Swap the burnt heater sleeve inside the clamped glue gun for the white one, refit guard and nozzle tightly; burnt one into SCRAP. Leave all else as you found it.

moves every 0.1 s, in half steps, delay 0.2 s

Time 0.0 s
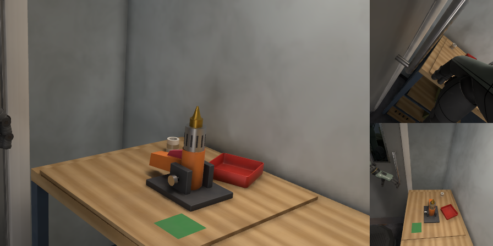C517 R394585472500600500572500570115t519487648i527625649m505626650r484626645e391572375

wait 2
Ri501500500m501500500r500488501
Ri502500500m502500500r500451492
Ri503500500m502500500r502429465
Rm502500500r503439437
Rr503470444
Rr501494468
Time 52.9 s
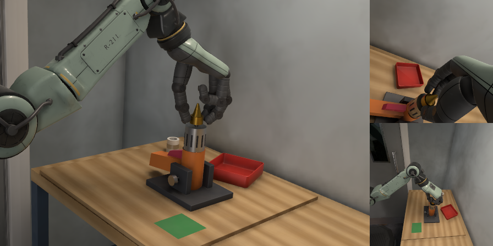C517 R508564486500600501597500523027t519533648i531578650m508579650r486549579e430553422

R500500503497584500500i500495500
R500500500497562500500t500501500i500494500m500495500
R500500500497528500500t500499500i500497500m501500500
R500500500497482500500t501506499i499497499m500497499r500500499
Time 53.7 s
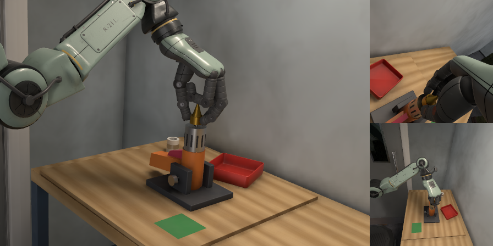C517 R508564486500600500597500475020t520535649i531573650m508574650r486549578e431548430

R502500501502416501500t497515496r500500497
R500498503502418501500t494514496i498490497m501495498r500501497
R499498504502416501500t490514496m501497499r500501497
R499498504503416500500
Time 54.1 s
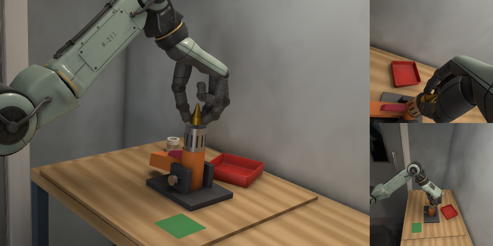C517 R508565485500600499593501538016t527537648i532574650m507571649r486549574e431554419

R501500498502418501500t488514495m500495498r500501497
R503500495502416501500t487514495i499495498m500493497r500501497
R509498491502416501500
R509498494502416501500t488512496i500500501m500491496r500501498
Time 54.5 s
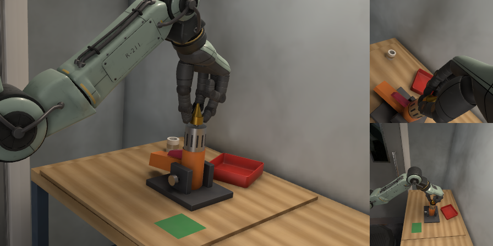C517 R507565487500600500553500585014t526538648i531569649m508574650r486550570e437553415

R508500496499414502500
R507500497499416502500
R508498499500418503500i499496498
R504496501500430503500
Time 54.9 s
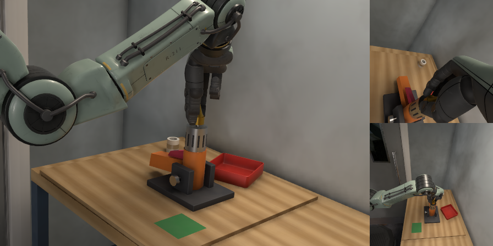C517 R507565486501600500483500599012t524541648i530568649m508575650r486551567e452541416

R503492502500462500500t494511497i499496499m500491497
R500492503t504509497
Rt504508498m500497500
R499496502t504507498i500498500m499497500
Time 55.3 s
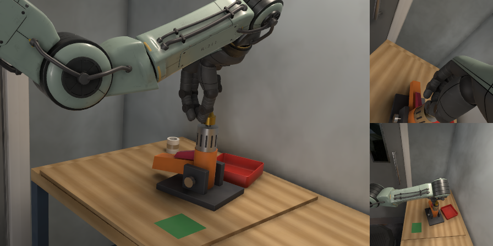C517 R508564486500600501447500585000t516546646i529564647m508567647r486551567e459533420

R501500498499500502500t502503500
Rt502505499i500496499m500497499
Rt500492504i501503502m501505503r500497513
Rt500495503i501500501m501505502
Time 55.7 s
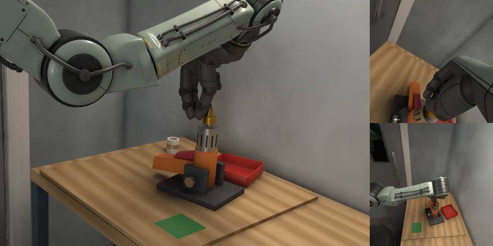C517 R508563486500600500446500584000t519551645i530563648m507565648r486551567e459532420

Rt500497503i501499501
R500498500t500496501i500505500r500500503
R500484500500506500500t500493500i500509500m500504500
R500470500500512500500t500489500i500513500m500507500
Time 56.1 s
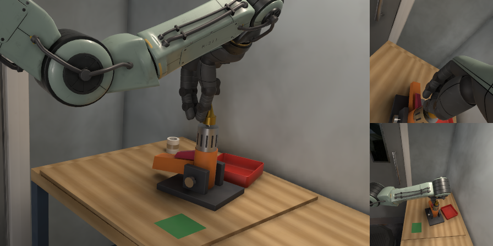C517 R508563486500600500446500584001t519546649i531564650m508570650r486548580e459532420

R500464500500522500500t500488500i500512500m500510500
R500466500500528500500t500489500i500511500m500510500
R504468501500530500500
R514472505500526500500
